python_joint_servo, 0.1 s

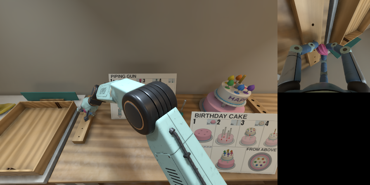R joints -35 42 74 39 25 -55, 543 497 883, 27 60 -76, 46 61 64, 25, tips 0 -25 146, 13 8 146, -18 11 146. Torso joints 191. Base. Head -6 42. Camera 60 202 1447, 74 -7 -67, -10 -100 0
arm.servo_j([-0.609, 0.741, 1.291, 0.673, 0.428, -0.956])
arm.gripper.move(0.025)
arm.move_thumb(0.000, -0.025, 0.146)
arm.move_index(0.013, 0.008, 0.146)
arm.move_middle(-0.018, 0.011, 0.146)
torso.move(0.191)
base.move(0.000, 0.000, 0.000)
head.move(-0.097, 0.740)

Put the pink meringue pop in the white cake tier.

arm.servo_j([-0.609, 0.737, 1.290, 0.667, 0.431, -0.950])
arm.gripper.move(0.010)
arm.move_thumb(0.000, -0.017, 0.143)
arm.move_index(0.005, 0.002, 0.141)
arm.move_middle(-0.010, 0.005, 0.142)
